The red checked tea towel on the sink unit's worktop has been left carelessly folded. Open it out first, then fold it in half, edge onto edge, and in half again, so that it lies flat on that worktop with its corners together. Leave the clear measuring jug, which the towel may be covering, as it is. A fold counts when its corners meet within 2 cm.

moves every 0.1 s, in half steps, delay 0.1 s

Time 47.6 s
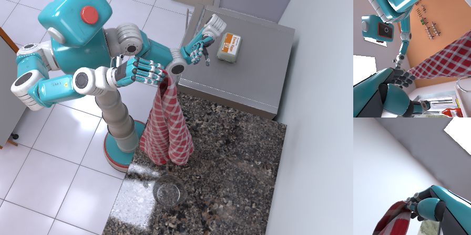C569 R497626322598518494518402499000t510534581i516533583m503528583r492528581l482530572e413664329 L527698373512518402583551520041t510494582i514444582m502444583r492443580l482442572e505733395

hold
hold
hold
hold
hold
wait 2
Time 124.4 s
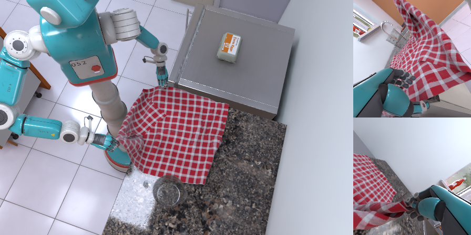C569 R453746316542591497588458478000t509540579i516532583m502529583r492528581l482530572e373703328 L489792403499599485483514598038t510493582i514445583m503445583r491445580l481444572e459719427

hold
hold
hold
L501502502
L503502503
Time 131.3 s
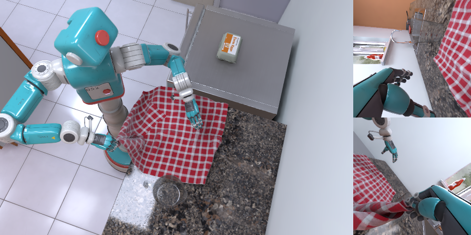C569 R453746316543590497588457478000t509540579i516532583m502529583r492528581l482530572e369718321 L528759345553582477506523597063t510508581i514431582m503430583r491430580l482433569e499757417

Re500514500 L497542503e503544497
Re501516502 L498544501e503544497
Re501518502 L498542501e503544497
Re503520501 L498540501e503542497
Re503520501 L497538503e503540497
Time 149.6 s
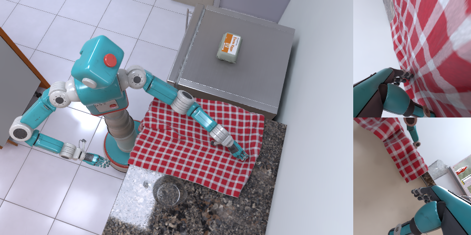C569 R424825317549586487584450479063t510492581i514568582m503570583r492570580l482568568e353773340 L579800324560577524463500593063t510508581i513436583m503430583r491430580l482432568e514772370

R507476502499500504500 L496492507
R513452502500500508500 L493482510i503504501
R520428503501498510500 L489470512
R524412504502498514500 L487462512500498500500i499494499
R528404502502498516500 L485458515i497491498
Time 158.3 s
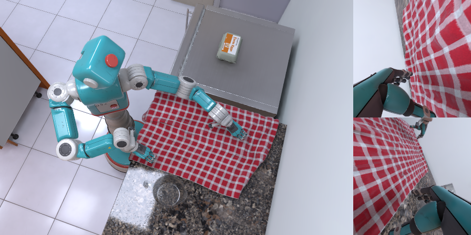C569 R476785315498599486597498477063t510492581i514568582m503570583r492570580l482568568e407761315 L571789340547584526452499588063t510508581i514431582m503430583r491430580l482432568e516775387

L421504419500522500500
L423510418500524500500
L425516418500526500500
L427518419499524498500
L434518427498522499500
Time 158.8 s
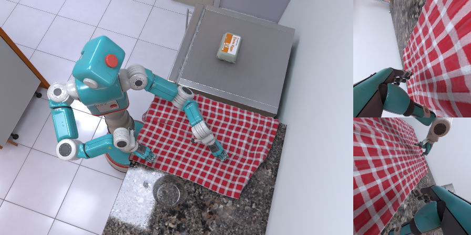C569 R476785315498599486597498477063t510492581i514568582m503570583r492570580l482568568e407761315 L551792317552584516472499596063t510508581i514431582m503430583r491430580l482432568e512779375

L443518439498518501500
L461524459500512500500
L477530477500508500500
L487530491
L494528500
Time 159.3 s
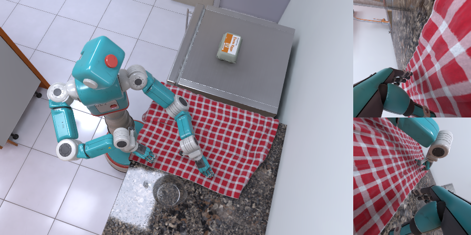C569 R476785315498599486597498477063t510492581i514568582m503570583r492570580l482568568e408761315 L541798305554584509484499599063t510508581i514431582m503430583r491430580l482432568e508782369

L497516503
hold
hold
hold
L504502501i503501501
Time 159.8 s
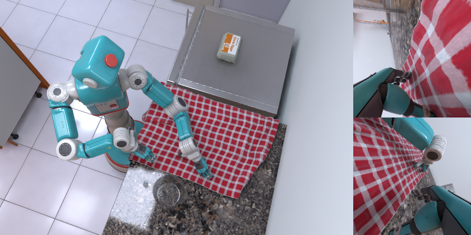C569 R476785316498599486597498477063t510492581i514568582m503570583r492570580l482568568e408761315 L540801305554584509484500599063t510508581i512430582m503430583r491430580l482432568e507783370

L512502499
L526502495502498499500
L537502492i503502501
L544502487i503503501
L548502486
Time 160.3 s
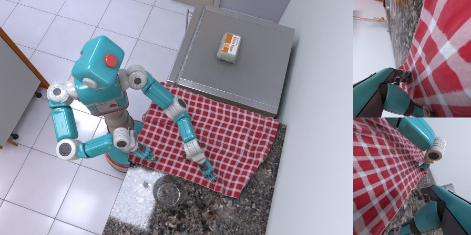C569 R476785316498599486597498477063t510492581i514568582m503570583r492570580l482568568e408761315 L546801302554584509483500599063t510508581i513428581m503430583r491430580l482432568e508781367

L543502490i503504501
L534502495
L520502498i503504501
L509502502
hold
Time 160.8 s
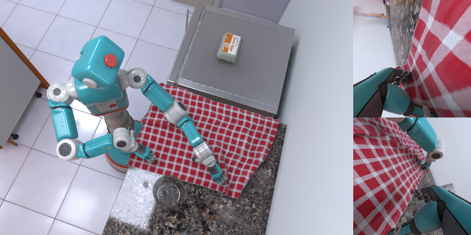C569 R476785316498599486597498477063t510492581i514568582m503570583r492570580l482568568e408761315 L555801299554584509484500599063t510508581i514430581m503430583r491430580l482432568e508774360

hold
Li502503501
Li502504501
Li501505502
Li501506502
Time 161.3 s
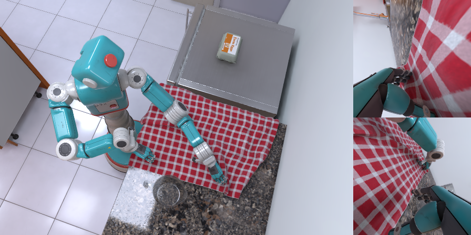C569 R476785315498599486597498477063t510492581i514568582m503570583r492570580l482568568e408761315 L555801299554584509484500599063t510508581i514431582m503430583r491430580l482432568e508774360

Li501508502
L500502506502498499500i501508502
Li501509502
Li501509502
Li501510502
Li502509502
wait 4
L497496505500500500500
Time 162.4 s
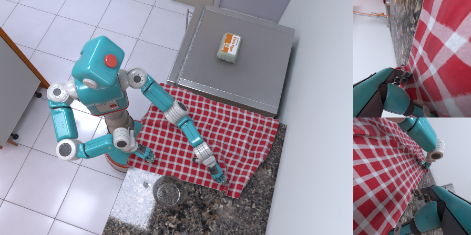C569 R476785315498599486597498477063t510492581i514568582m503570583r492570580l482568568e408761315 L555801299554583509483501599063t510508581i513434583m503430583r491430580l482432568e508775360

L494486510
L492474517502498501500i502506501
L485452529503496503500i501500500
L482436545499492504500i499492499
L483444573492478509500i499490498
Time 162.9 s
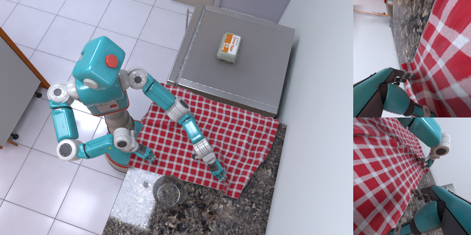C569 R476785315498599486597498477063t510492581i514568582m503570583r492570580l482568568e407761315 L553792304553584511480500598063t510508581i515439584m503430583r491430580l482432568e511775365

L489460599487464514500i499492498
L492470617487454518500i499496499
L493476623485452519500
L493482623485450519500
L493486623483450519500e490522565
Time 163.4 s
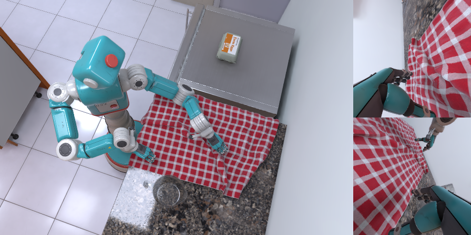C569 R476785316498599486597498477063t510492581i514568582m503570583r492570580l482568568e407761315 L551785333534593516445506583063t510508581i514431582m503430583r491430580l482432568e514779387

L497494621483452519500e478532554
L499502619484454517500e469536546
L499508619486454516500
L498512617486454516500
L500514608486458516500
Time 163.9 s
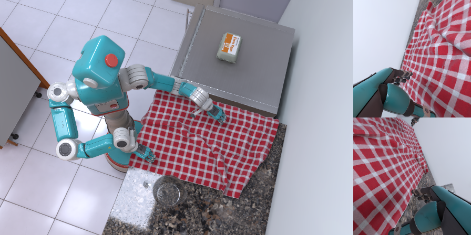C569 R476785316498599486597498477063t510492581i514568582m503570583r492570580l482568568e407761315 L551786363513599512415505553063t510508581i514431582m503430583r491430580l482432568e507787399

L499514598485462515500
L499510575489470512500
L498506551494480508500
R497498503 L497498503500500500500
L497498505
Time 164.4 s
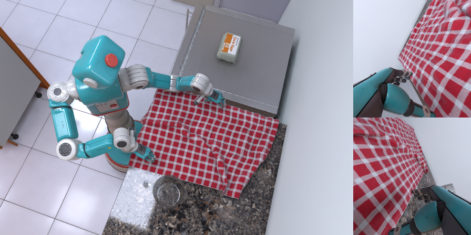C569 R476785315498599486597498477063t510492581i514568582m503570583r492570580l482568568e407761315 L551787375505600507407502538063t510508581i514431582m503430583r491430580l482432568e503790402

hold
hold
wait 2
R496500501 L498500501
Re499496502 Le492494500
Re497490505 Le486488502
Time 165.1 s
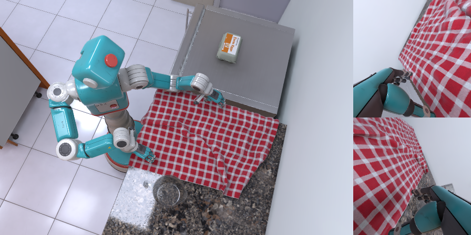C569 R476785315498599486597498477063t510492581i514568582m503570583r492570580l482568568e407761315 L551787375505600507407502538063t510508581i514431582m503430583r491430580l482432568e503790402

R497500503e498486507 Le482482503
Re498484507 L496500501e480482504
Re498482509 Le478478504
R498500501e498480509 Le478476502
Re499480511 Le478474502
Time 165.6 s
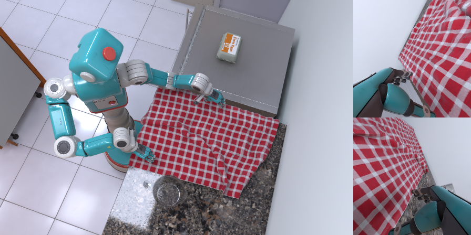C569 R476785316498599486597498477063t510492581i514568582m503570583r492570580l482568568e406756317 L551787375505600507407502538063t510508581i514431582m503430583r491430580l482432568e497784403

Re501480510 Le480474502
Re500482508 Le484476501
Re500484508 L499498502e487478499
R496498501 L498496501e492482500
Le496490499
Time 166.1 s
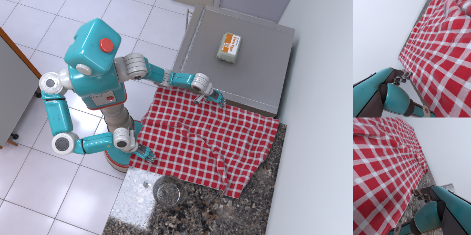C569 R476785316498599486597498477063t510492581i514568582m503570583r492570580l482568568e406752319 L551787375505600507407502538063t510508581i514431582m503430583r491430580l482432568e493778404

hold
hold
R508502498 L500502506500498500500
R521510494 L503508510502496499500
R540520488499498498500 L506518515506496498500
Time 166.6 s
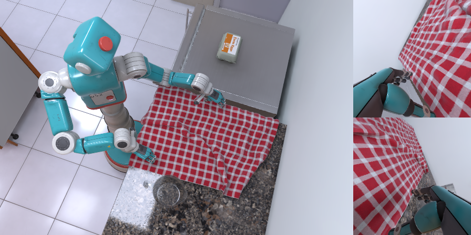C569 R478786315498599486597498477063t510492581i514568582m503570583r492570580l482568568e408752320 L551788376505600507407502536063t510508581i514431582m503430583r491430580l482432568e492778404

R553528483 L507524519510494497500
R559532479499498498500 L508528521510494499500
R557534480499498496500 L507528519508494500500
R539534485 L506530515506496498500
R521534492498500494500 L503530510504496499500
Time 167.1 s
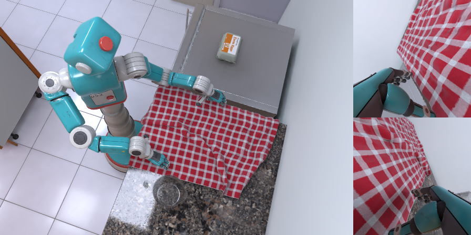C569 R493795310501599485598496478063t510492581i514568582m503570583r492570580l482568568e422753327 L554796381506599515405500532063t510508581i514431582m503430583r491430580l482432568e491779405

R506530498498500494500 L497528505
R498526501 L496524501
R494516502499500498500 L496514501
L499504502
hold
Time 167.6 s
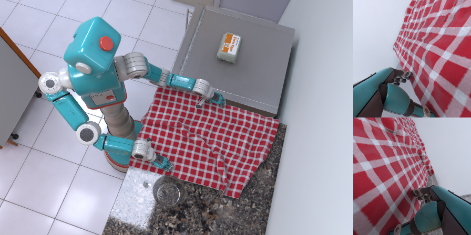C569 R494800309503599485597493479063t509492581i514568582m503570583r492570580l482568568e424755330 L554801381505599516405500531063t510508581i514431582m503430583r491430580l482432568e489780405

hold
hold
L496500501
L496504501
Rt501500500
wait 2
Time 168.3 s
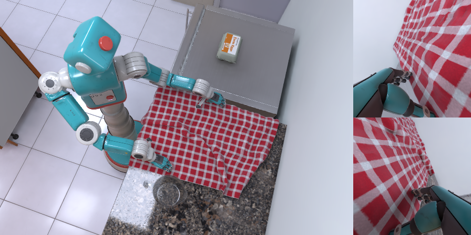C569 R494800309503599485597493478063t509492581i514568582m503570583r492570580l482568568e425755330 L554801381506599516405501531063t509508581i513430582m503430583r491430580l482432568e489780405

Rt502501500
hold
Lt501500500i501500500
R497500503
hold
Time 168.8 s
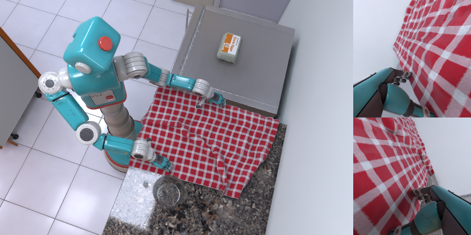C569 R494801309503599485597493479063t509492581i514568582m503570583r492570580l482568568e425755330 L554801381506599516405501531063t509508581i513430582m503430583r491430580l482432568e489780405

Rt502502501 Li502500500
Rt502503501 Lt502500500
Rt503503501 Li502500500
R496502501 Lt502499500
L498502501
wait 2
Lt500499500
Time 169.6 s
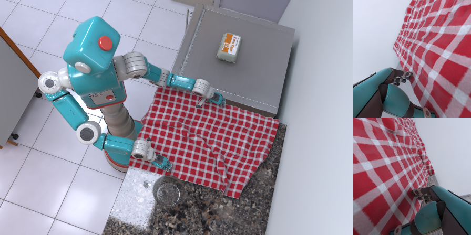C569 R494801309503599485597494479063t509492581i514568582m503570583r492570580l482568568e425755330 L554801381506599516405501531063t511508581i514431582m503430583r491430580l482432568e489780404

hold
Rt504503501 Lt500499500
R496500501499500498500 Lt500498500
hold
Lt500497501
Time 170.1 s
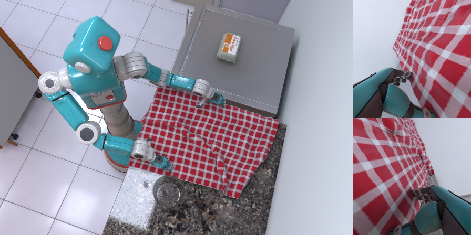C569 R494800309503599484598493479063t510492581i514568582m503570583r492570580l482568568e425755330 L554801381506599516405501531063t510506581i514431582m503430583r491430580l482432568e489780404

R497502503
Lt500499500
hold
hold
R489502505500500500500 L496502501
R477502509501500502500 L494502500
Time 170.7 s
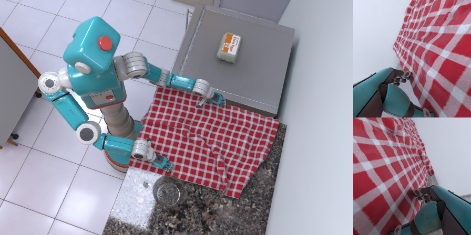C569 R494801309503599484598493479063t510492581i514568582m503570583r492570580l482568568e424756330 L554801381506599516405501531063t510505581i514430582m503430583r491430580l482432568e489780404

R463502515503500503500t504502500 L490502501
R449502519504502505500 L485502500502502501500t501499500
R440502523502502506500 L479502500
R439500526502504506500 L473502499i501502501
R439500526501506504500 L467502501
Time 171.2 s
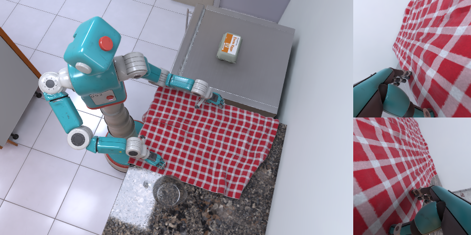C569 R484801313499599486598498478063t512496581i514568582m503570583r492570580l482568568e412758325 L551801381506598517405500532063t510504581i514429581m503430583r491430580l482432568e486781405

R441502525501508502500 L459502503501500502500i501503501
R441502525501508502500t500499500 L455502504
R441502525500508500500t499499500 L451502504i501504501
R446502524500508500500i500501500 L453502503i501505501
R456502521500508500500 L461502501
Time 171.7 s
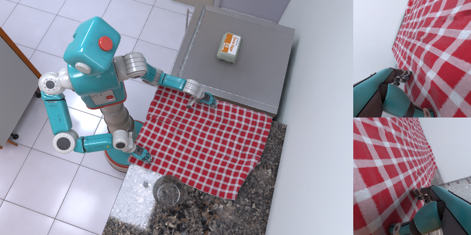C569 R469801319497599487596499472063t512496581i514569582m503570583r492570580l482568568e398762324 L541801381506598517405500532063t510504581i514429581m503430583r491430580l482432568e478783407

R468500513t498497500 L473502501i501505502
Rt498497500 Lt501500500
Rm500498500
Rt499499500
R499500502
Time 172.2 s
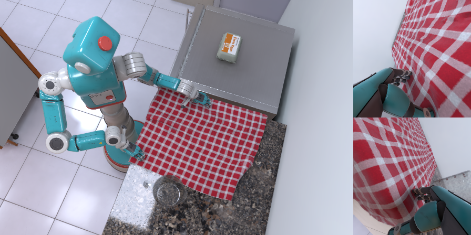C569 R464801321496599487595500469063t510493581i514571582m503571582r492570580l482568568e395763324 L537801381506598517405500532063t511504581i514429582m503430583r491430580l482432568e475783408

Ri501499501m500498501
Lt500503501i500505502
Ri501498501
Lt500503500i500506502
Lt500500499
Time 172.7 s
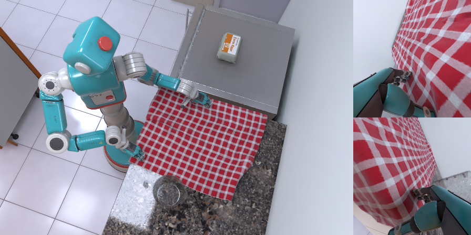C569 R464801322496599487595499469063t510492581i514569582m502570583r492570580l482568568e395763324 L537801381506598517405500532063t510507582i514430582m503430583r491430580l482432568e475783408

Rm501498500
hold
Lt500501501
Li501505502
hold
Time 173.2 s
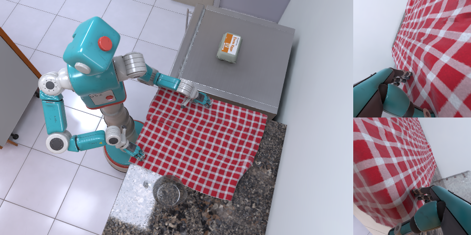C569 R464801322496599487595499469063t510492581i514569582m503570583r492570580l482568568e395763324 L537801381506598517405500532063t510507581i514430582m503430583r491430580l482432568e475783408

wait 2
R498500501m500499500 L497502503
R502490499501498502500 L497496503497502503500
R508476498498494501500 L497486505495504504500e513492515
R522462490498490501500i499500500 L498474507493504504500e520486526
R539456483496490499500m500501500 L500468508491504505500i500497499e521486521
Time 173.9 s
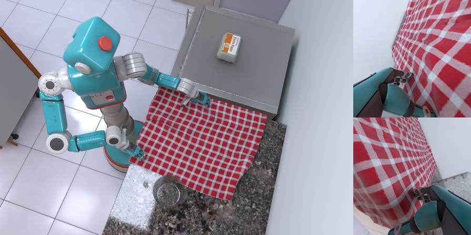C569 R466798321496599486596500472063t510492581i514569582m503569583r492570580l482568568e397760322 L537799381505599514406500533063t510508581i515435584m503430583r491430580l482432568e477781411

R557470473i500501500 L500476508i499495499
R567490466497496497500i500501500 L500488508496502501500
R573502463496498495500 L500496508
R573504463496500495500e573480517 L500496508
R569506466498500494500e579474521 L500496508i500499500
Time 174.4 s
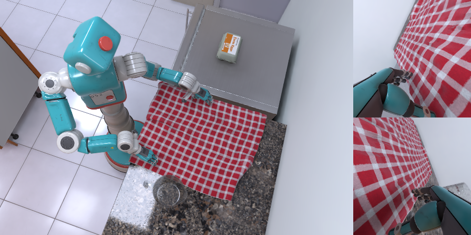C569 R483794312499599483597497476063t510492581i514569582m503570583r492570580l482568568e414755324 L538796383503599510406499535063t510508581i514431582m503430583r491430580l482432568e479780413

R563504467498500494500e577474530 L500498506
R549502474496502495500 L499498504
R531502483 L497498505
R512500490 L497498503
hold
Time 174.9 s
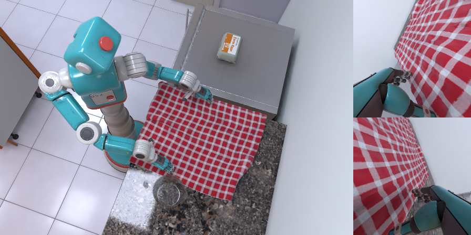C569 R496795306502598482597494476063t510492581i514570582m503570583r492570580l482568568e428751330 L538795384503599510406499535063t510508581i514430582m503430583r491430580l482432568e479780413

hold
hold
hold
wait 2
R495498505
L499500502
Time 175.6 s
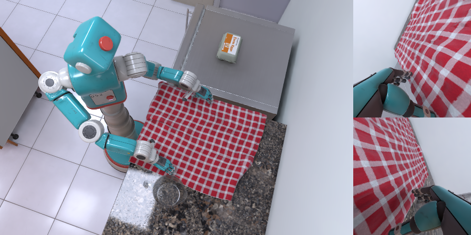C569 R497795305502598482597494476063t510492581i514570582m503570583r492570580l482568568e428751330 L538795384503599510406499535063t510508581i514430582m503430583r491430580l482432568e479780413

hold
hold
hold
R499496502498500494500
R502496501496500487500 L497500503
R506496500494502479500 L497502503
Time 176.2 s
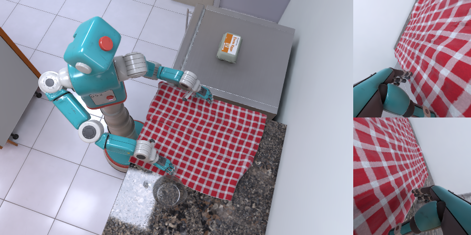C569 R497795305505598481597491476063t510492581i514570582m503570583r492570580l482568568e427752330 L539795384503599510406499535063t510508581i514430582m503430583r491430580l482432568e479780413

R512494497494502471500 L499504502
R516492498492502465500 L499506504
R516494498491502461500 L499508504
R512500499491502467500 L497510505
R508506500493502475500e506516515 L497514503499500498500
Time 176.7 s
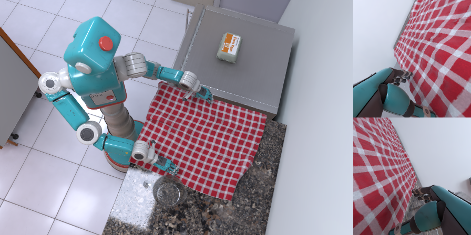C569 R502794304531591474589463475063t510492581i514570582m503570583r492570580l482568568e424758331 L539797385503599510406499535063t510508581i514430582m503430583r491430580l482432568e478780413

R504512501496502485500 L497516503
R499516502498502492500 L498518501
R497512503
hold
hold
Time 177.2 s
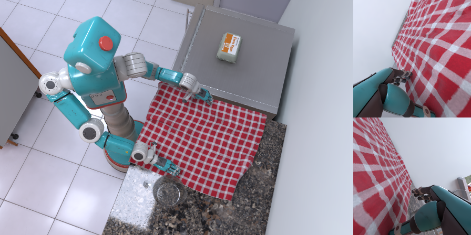C569 R504797304539587471585454475063t510492581i514570582m503570583r492570580l482568568e426759334 L539801385504599510406500535063t510508581i514430582m503430583r491430580l482432568e476780413

L498500501
hold
hold
Rt501499500 L498504501
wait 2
L499504502
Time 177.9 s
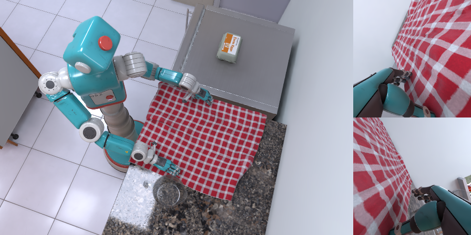C569 R503797304539587471585454475063t510493582i514570582m503570583r492570580l482568568e426759334 L539801385504599510406500535063t510508581i513430582m502430582r491430580l482432568e476781413

Li501501500
Rt501498499
R496500501
R493502504500500506500
R488504508501500512500t501497499 Li501501501
R480504510505498519500 Lm500499501
